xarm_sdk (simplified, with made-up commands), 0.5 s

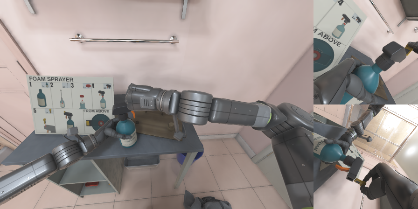R 501 13 274, 94 22 -24, -22 98 3, 2, tips 16 34 124, 17 56 125, 6 46 63, -10 43 56, -22 42 51. L 495 58 102, 2 -98 -19, -100 -1 -2, 75, tips 16 5 125, 22 -84 125, 6 -85 126, -12 -88 122, -27 -88 109. Base. Head -9 29. Camera 171 -13 487, 77 -13 -62, -15 -99 3
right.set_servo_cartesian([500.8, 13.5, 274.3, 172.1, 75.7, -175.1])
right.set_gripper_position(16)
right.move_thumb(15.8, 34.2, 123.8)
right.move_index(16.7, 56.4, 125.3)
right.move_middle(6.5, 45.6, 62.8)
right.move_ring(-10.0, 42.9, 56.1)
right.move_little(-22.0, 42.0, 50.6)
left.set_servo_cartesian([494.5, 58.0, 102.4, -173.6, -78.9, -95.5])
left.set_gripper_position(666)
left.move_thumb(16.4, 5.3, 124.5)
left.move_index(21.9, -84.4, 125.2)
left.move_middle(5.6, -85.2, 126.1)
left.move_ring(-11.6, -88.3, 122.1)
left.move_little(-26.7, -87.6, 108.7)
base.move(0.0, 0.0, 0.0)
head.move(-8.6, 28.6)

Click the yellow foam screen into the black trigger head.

right.set_servo_cartesian([500.0, 15.6, 268.7, 170.7, 76.2, -177.0])
right.set_gripper_position(1)
right.move_thumb(17.2, 44.2, 120.8)
right.move_index(18.0, 46.9, 122.1)
right.move_middle(6.4, 45.2, 63.1)
right.move_ring(-10.2, 42.7, 56.0)
right.move_little(-21.6, 42.0, 50.5)
left.set_servo_cartesian([494.2, 58.2, 97.6, -177.5, -78.9, -91.7])
left.set_gripper_position(528)
left.move_thumb(11.9, -32.6, 125.5)
left.move_index(19.9, -60.6, 122.2)
left.move_middle(5.8, -71.4, 123.2)
left.move_ring(-11.6, -83.6, 122.0)
left.move_little(-26.2, -80.9, 109.9)
base.move(-0.1, 0.1, 0.0)
head.move(-8.7, 28.6)
